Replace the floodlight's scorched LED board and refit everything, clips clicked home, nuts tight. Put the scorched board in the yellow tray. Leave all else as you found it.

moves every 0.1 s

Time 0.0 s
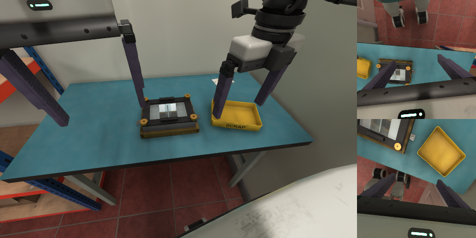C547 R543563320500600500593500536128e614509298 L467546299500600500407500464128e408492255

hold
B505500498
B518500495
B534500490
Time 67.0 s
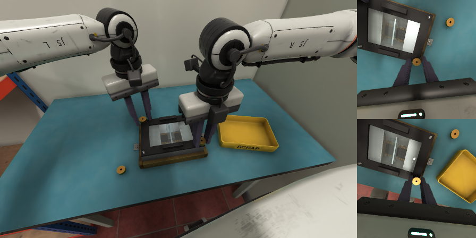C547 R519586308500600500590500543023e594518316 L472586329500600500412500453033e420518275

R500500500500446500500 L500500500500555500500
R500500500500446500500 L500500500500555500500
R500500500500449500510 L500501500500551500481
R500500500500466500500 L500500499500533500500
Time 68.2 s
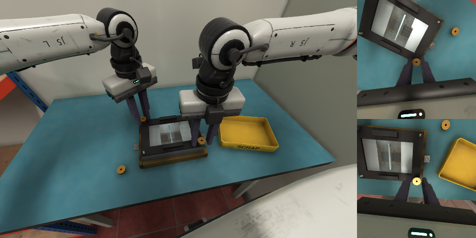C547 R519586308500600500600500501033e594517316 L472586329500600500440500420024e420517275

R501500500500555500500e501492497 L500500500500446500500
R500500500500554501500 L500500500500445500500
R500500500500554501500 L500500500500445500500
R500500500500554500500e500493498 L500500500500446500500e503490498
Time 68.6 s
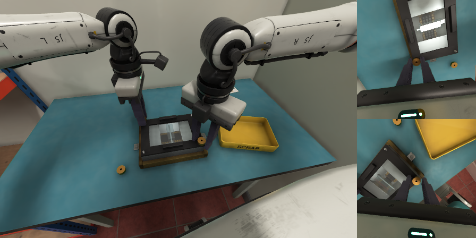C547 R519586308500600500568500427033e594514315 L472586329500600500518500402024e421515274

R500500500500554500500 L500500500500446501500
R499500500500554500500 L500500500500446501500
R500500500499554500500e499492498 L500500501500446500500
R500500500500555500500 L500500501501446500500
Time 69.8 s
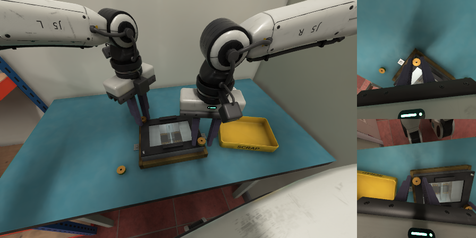C547 R519586308500600500400500505033e593505311 L472586329500600500556500583024e427503272

R500500500500555500500 L500500500500446500500
R500500500500555500500e498489495 L500500500500445500500
R500500500500551500480 L500500500500449501500
R500500500500533500500 L500498500500467501500
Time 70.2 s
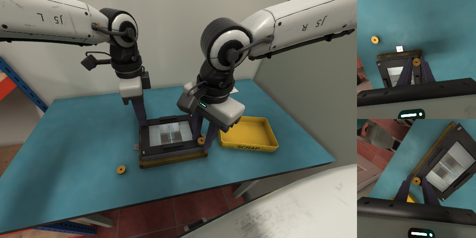C547 R519586308500600500440500580033e592500310 L472586330500600500472500596024e430498270

R500500500500514500500 L500497500500486500500
hold
L500499500500499500500
R500500500500500500500
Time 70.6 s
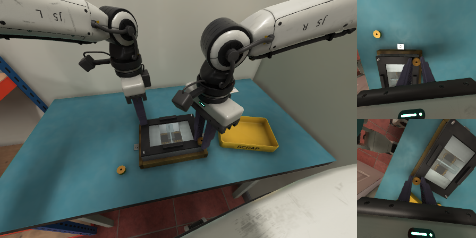C547 R519586308500600500445500584023e592500309 L472585329500600500466500594024e431497270

hold
hold
hold
R500500500500477500500 L499492499500503500500
R500500500500454500500 L497484498500508500500
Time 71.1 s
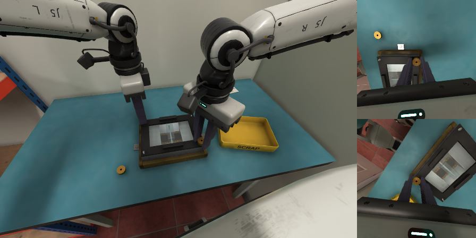C547 R519586308500600500427500568023e593501310 L472583329500600500469500595024e431497270

R500500500500446500500e501508504 L491483496500522500500
R500500500500446500500 L485488494499538500500
R500500500500446500500 L483493493499545500500
R500500500500446500500e501508503 L483497493500546500500e480503494
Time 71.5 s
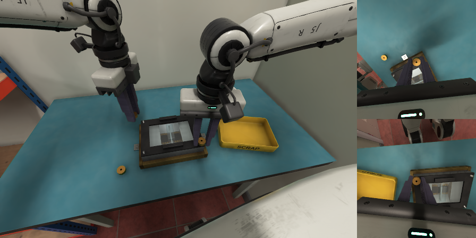C547 R519586308500600500400500503023e593505312 L467578327500600500516500599024e424497267

R500500500501446500500 L483500493500546500500e480504494
R500500500501446500500 L483503493500546500500e479508495
R500500500500445500500 L483511493499546500500e479512496
R500500500500445500500 L483520493499544500500
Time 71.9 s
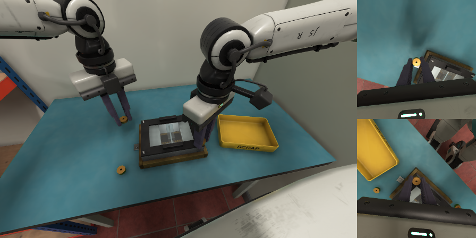C547 R519586308500600500438500422023e594508313 L458581324500600500581500558024e415500265

R500500500500446500500 L486531494500536500500
R500500500500446500500e500506502 L491539496500526500500
R500500500500446500500 L495537497500515500500
R500500500500445500500 L497528499500507500500
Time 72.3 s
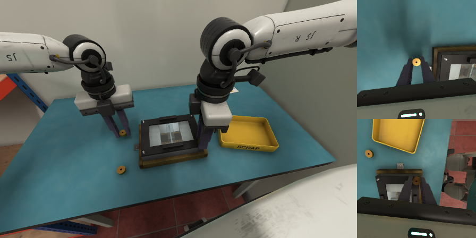C547 R519586308500600500515500401023e594511314 L454597322500600500596500528024e409508266

R500500500500445500500e500506502 L499519500
R500500500500446500500 L501513500500500500512
R500500500501446500500
R500500500500446500500e500505502 L500501500
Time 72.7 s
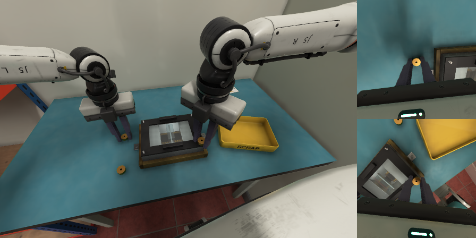C547 R519586308500600500583500444023e594515315 L454601322500600500596501527035e409511267

R500500500500446500500
R500500500500445500500
R500500500500445500500e500506502 L500500500
R500500500500446500500
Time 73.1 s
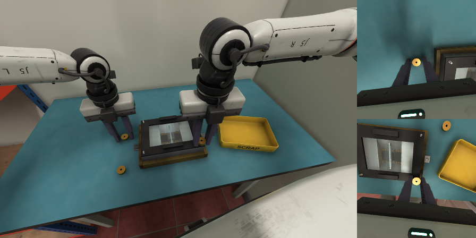C547 R519586308500600500599500513023e594518316 L454601322500600500596501527036e409511267

R500500500500446500500
R500500500500446500500e500504501
R500500500501446500500
R500500500501449500500
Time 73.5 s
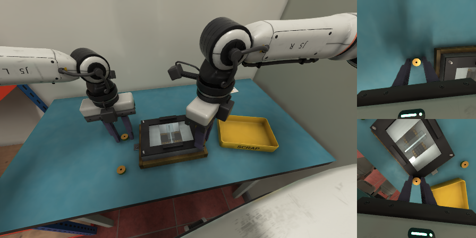C547 R519586308500600500550500587023e594520316 L454601322500600500596501527036e409511267

R500498500500467500500
R500497500500486500500
R500498500500496500500
hold
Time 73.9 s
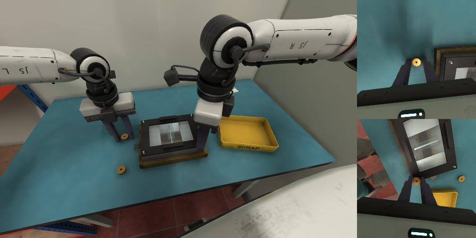C547 R519585308500600500530500596023e594521317 L454601322500600500596501527036e409511267

hold
R501492501 L500492500
R503485505500503500500 L500482500
R509484517500511500500e510493493 L502470500501503500500
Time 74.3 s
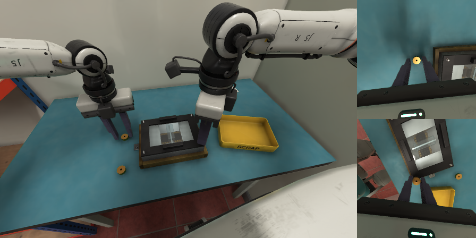C547 R520581310499600500533500594023e595520316 L454596322500600500596500526036e409509266

R516487529500518500500 L507462499500508500540
R522491537500523500500 L517460498500518500540
R524496541500526500500 L527464498500530500540
R525499542500526499500 L535477498499540500540
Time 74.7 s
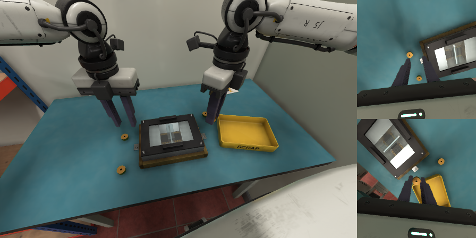C547 R530578326499600499565501576023e602521312 L463579321500600501600500492048e412504265

R525500542501526499500 L540490497499546500540e524501513
R524501543501526499500 L542498497500549500540e525504514
R524504542501526500500 L543500497500549500540e525507514
R523512540501525500500 L543501497500549500530e527509514
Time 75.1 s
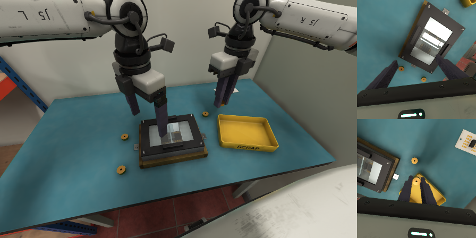C547 R539578343500600499587501550023e606523310 L480578320499600500575500433117e423505272

R521521537501523500500 L541501497500548500500e527509512
R516531529501518500500 L534500497500540499500e523507510
R511537520501512500500 L525500498500529499500
R506536510501506500500 L513500499500515500500
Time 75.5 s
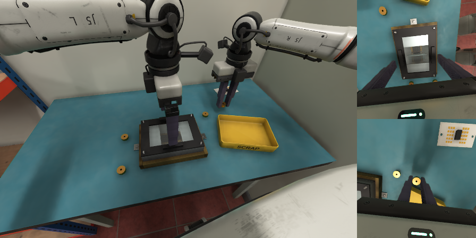C547 R547593356500600500597500522023e607527310 L495579319500600500521500402128e433508276

R502529504501503500500 L504501500500505500500
R500520501
R499512500500500500513
R499506500
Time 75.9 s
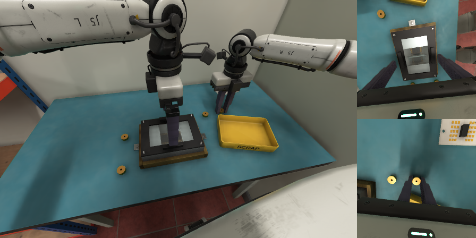C547 R548601357500600500598500521023e607530310 L496579319500600500519500402128e434509276

hold
hold
hold
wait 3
L500509500
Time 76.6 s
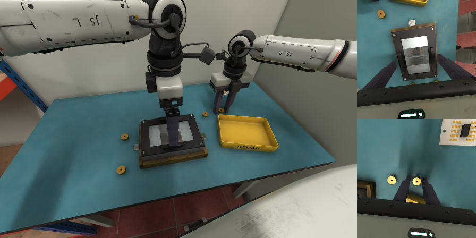C547 R547601357500600500598500521036e607531311 L496579319500600500519500402128e434509276

L500518499
L500520499
L500516500
L500509500
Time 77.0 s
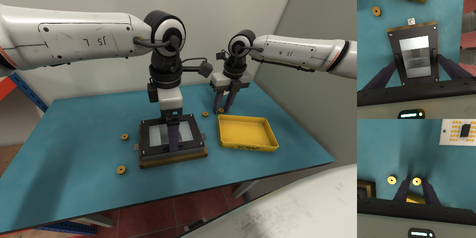C547 R547601357500600500598500521036e607531310 L496585319500600500519500402128e433512277

hold
hold
L500500500500500500477
hold
hold
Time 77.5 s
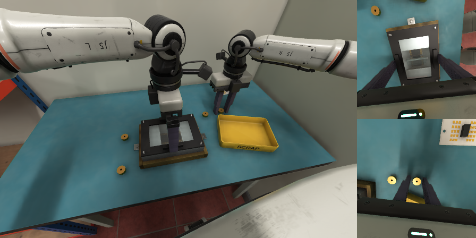C547 R547601357500600500598500521036e607531311 L496587319500600500519500402127e433512277

hold
hold
hold
R500491500 L500492500
R500481499e500491499 L499485500
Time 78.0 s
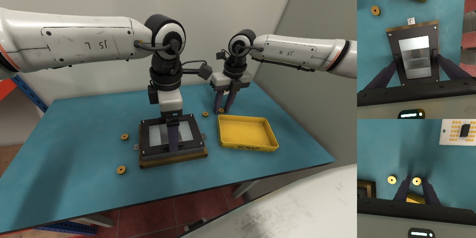C547 R547600356500600500598500521036e607530310 L496586318500600500519500402123e433512277

R496470497e498488500 L491482502
R490463492e494485502 L480483505
R479464485 L466488508
R469470477 L455494510
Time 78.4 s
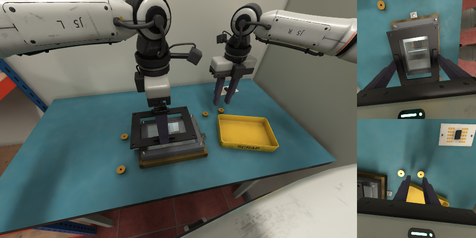C547 R542585353500600501598500521036e605524311 L487579321500600500519500402123e427509275

R462482472 L450498512
R459492470 L449499513
R458497469499501500500 L449499513
R457499469 L449499512
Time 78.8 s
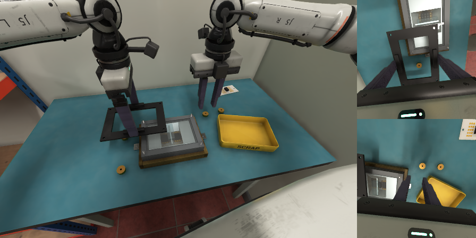C547 R525580340500600500598500520036e596520316 L465578326500600500519500402123e414511270

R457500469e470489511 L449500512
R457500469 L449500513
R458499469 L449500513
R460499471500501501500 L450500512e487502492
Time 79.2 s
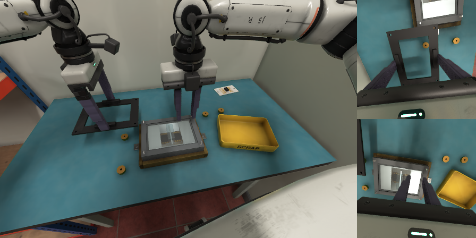C547 R506580326500600500598500520036e581516321 L442578332500600500519500402123e406514266

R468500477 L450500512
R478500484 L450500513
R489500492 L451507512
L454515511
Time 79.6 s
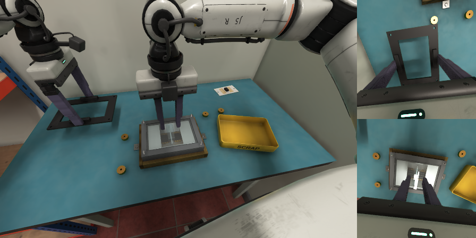C547 R496580319500600500598500519036e571514322 L420580337500600500519500402123e402517264

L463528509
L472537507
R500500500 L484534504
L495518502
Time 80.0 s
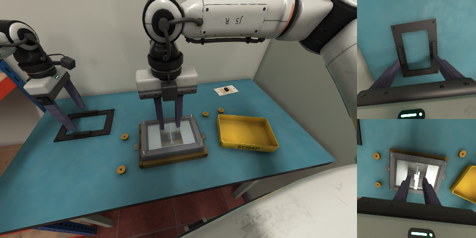C547 R496580319500600500598500519036e571514322 L408592340500600500519500402105e400524265

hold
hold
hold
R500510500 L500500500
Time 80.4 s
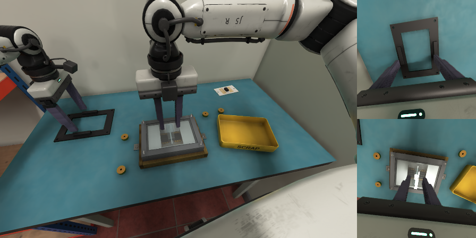C547 R496580319500600500598500519036e571514322 L407595340500600500519500402105e400525265

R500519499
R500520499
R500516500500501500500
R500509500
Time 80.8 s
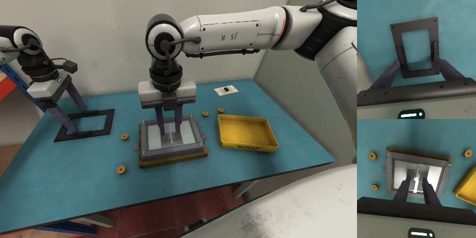C547 R496587318500600500598500519036e571518323 L407595340500600500519500402105e400525265

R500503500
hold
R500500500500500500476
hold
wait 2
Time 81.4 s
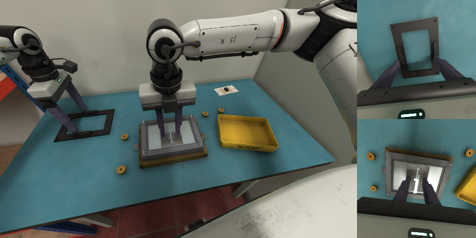C547 R496588318500600500598500518036e571518323 L407595340500600500519500402105e400525265

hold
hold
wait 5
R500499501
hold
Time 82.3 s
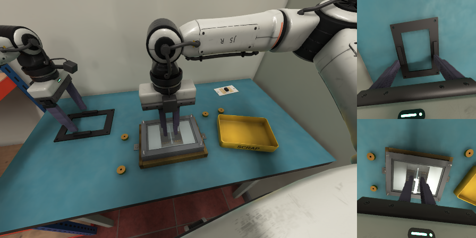C547 R496588319500600500598500518021e571518323 L407595340500600500519500402105e400525265

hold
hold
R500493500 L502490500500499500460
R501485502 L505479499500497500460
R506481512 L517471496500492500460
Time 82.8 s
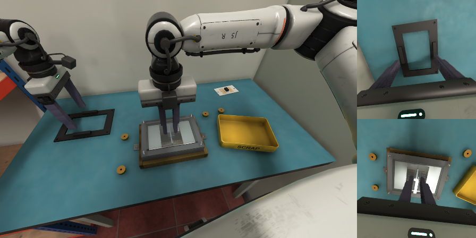C547 R496585319500600500598500518021e571517323 L408590340500600500521500402105e400523265

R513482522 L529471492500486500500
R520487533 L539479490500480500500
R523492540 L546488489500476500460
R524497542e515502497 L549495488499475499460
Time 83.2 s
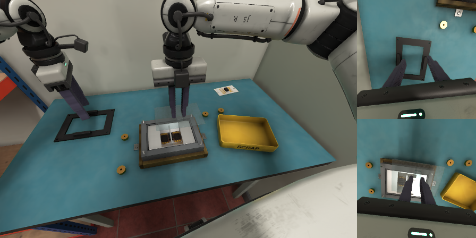C547 R504579333499600500598501518021e578517322 L425581336499600501548501412065e402516264

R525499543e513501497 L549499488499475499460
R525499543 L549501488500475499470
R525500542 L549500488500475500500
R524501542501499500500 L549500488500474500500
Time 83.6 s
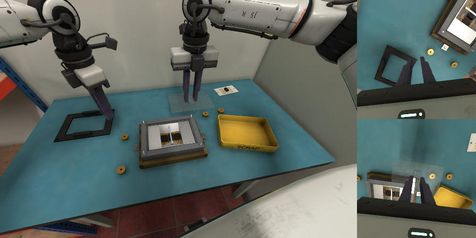C547 R514579351500600499598501518021e583519321 L446581331499600500577501436025e407513267

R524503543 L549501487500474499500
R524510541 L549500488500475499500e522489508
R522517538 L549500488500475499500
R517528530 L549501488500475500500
